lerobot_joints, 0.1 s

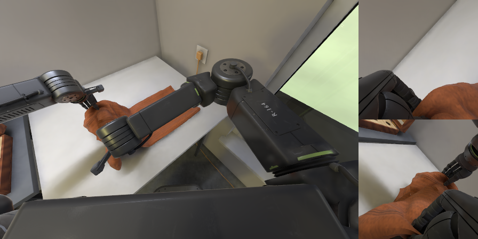R joints 89 -7 -95 116 -132 76 -101, 299 203 921, 2 3 -100, 65 76 3, 1, tips 12 29 106, 18 43 106, 2 43 106, -11 39 103, -23 40 92. L joints 104 74 -111 122 53 -77 85, 483 343 920, -3 -1 -100, -86 -51 3, 1, tips 12 -28 105, 16 -43 106, 2 -42 106, -10 -39 102, -23 -40 92. Torso joints 667. Base. Head -3 56. Camera 124 -1 1325, 55 -3 -83, -5 -100 0
{"right_j1.pos": 88.7, "right_j2.pos": -6.7, "right_j3.pos": -95.3, "right_j4.pos": 115.6, "right_j5.pos": -131.7, "right_j6.pos": 76.2, "right_j7.pos": -100.7, "right_grip.pos": 1, "right_thumb_x.pos": 12.3, "right_thumb_y.pos": 29.2, "right_thumb_z.pos": 105.5, "right_index_x.pos": 17.8, "right_index_y.pos": 43.1, "right_index_z.pos": 105.8, "right_middle_x.pos": 2.4, "right_middle_y.pos": 42.9, "right_middle_z.pos": 106.4, "right_ring_x.pos": -11.3, "right_ring_y.pos": 39.0, "right_ring_z.pos": 102.6, "right_little_x.pos": -22.7, "right_little_y.pos": 39.9, "right_little_z.pos": 91.9, "left_j1.pos": 104.0, "left_j2.pos": 73.9, "left_j3.pos": -110.9, "left_j4.pos": 122.2, "left_j5.pos": 53.5, "left_j6.pos": -76.7, "left_j7.pos": 84.8, "left_grip.pos": 2, "left_thumb_x.pos": 12.1, "left_thumb_y.pos": -28.5, "left_thumb_z.pos": 105.0, "left_index_x.pos": 16.2, "left_index_y.pos": -43.5, "left_index_z.pos": 105.7, "left_middle_x.pos": 1.7, "left_middle_y.pos": -41.5, "left_middle_z.pos": 106.1, "left_ring_x.pos": -10.4, "left_ring_y.pos": -38.6, "left_ring_z.pos": 102.5, "left_little_x.pos": -23.3, "left_little_y.pos": -39.6, "left_little_z.pos": 91.8, "t1.pos": 667.1, "forward.pos": 0.0, "left.pos": 0.0, "turn_left.pos": 0.0, "pan.pos": -3.0, "tilt.pos": 56.1}

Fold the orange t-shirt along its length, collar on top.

{"right_j1.pos": 91.7, "right_j2.pos": -2.4, "right_j3.pos": -95.0, "right_j4.pos": 117.8, "right_j5.pos": -128.1, "right_j6.pos": 74.7, "right_j7.pos": -101.5, "right_grip.pos": 0, "right_thumb_x.pos": 14.7, "right_thumb_y.pos": 52.4, "right_thumb_z.pos": 96.6, "right_index_x.pos": 16.4, "right_index_y.pos": 30.6, "right_index_z.pos": 101.0, "right_middle_x.pos": 3.6, "right_middle_y.pos": 35.3, "right_middle_z.pos": 102.7, "right_ring_x.pos": -11.0, "right_ring_y.pos": 38.0, "right_ring_z.pos": 102.2, "right_little_x.pos": -22.6, "right_little_y.pos": 39.9, "right_little_z.pos": 91.9, "left_j1.pos": 104.1, "left_j2.pos": 68.9, "left_j3.pos": -110.0, "left_j4.pos": 120.7, "left_j5.pos": 54.1, "left_j6.pos": -78.3, "left_j7.pos": 87.8, "left_grip.pos": 1, "left_thumb_x.pos": 15.0, "left_thumb_y.pos": -50.6, "left_thumb_z.pos": 96.6, "left_index_x.pos": 17.0, "left_index_y.pos": -31.8, "left_index_z.pos": 100.7, "left_middle_x.pos": 3.5, "left_middle_y.pos": -35.3, "left_middle_z.pos": 102.8, "left_ring_x.pos": -10.3, "left_ring_y.pos": -38.2, "left_ring_z.pos": 102.3, "left_little_x.pos": -22.6, "left_little_y.pos": -40.0, "left_little_z.pos": 91.7, "t1.pos": 666.6, "forward.pos": 0.0, "left.pos": 0.0, "turn_left.pos": 0.0, "pan.pos": -3.0, "tilt.pos": 56.1}
